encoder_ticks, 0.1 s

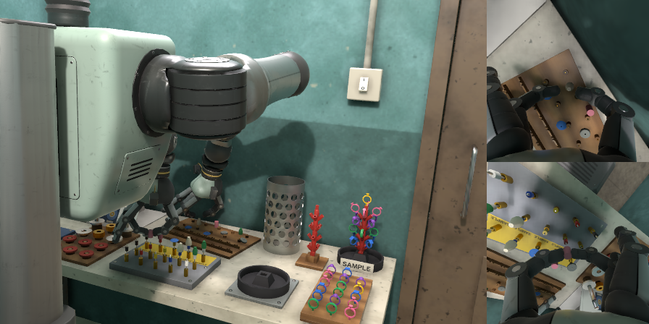R joints 96 6 -107 115 -68 1 72, 351 44 76, -6 7 -100, -58 81 9, 7, tips 0 -14 128, 23 78 145, 0 11 129, -23 79 145. L joints 96 -10 -132 57 -69 13 -62, 635 63 32, 14 30 -94, 76 -64 -9, 21, tips 0 20 129, 23 -102 130, 0 -19 131, -23 -102 130. Torso joints 725. Base. Camera -531 -540 500, 91 36 -22, 38 -92 5
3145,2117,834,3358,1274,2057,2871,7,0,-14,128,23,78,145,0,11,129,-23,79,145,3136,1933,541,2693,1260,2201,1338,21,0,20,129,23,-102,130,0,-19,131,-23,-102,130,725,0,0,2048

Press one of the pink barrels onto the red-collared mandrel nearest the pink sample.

3141,2118,830,3359,1276,2051,2871,0,0,-1,120,23,80,144,0,-8,117,-23,79,144,3136,1933,541,2693,1260,2201,1338,21,0,20,129,23,-102,130,0,-19,131,-23,-103,129,725,0,0,2048
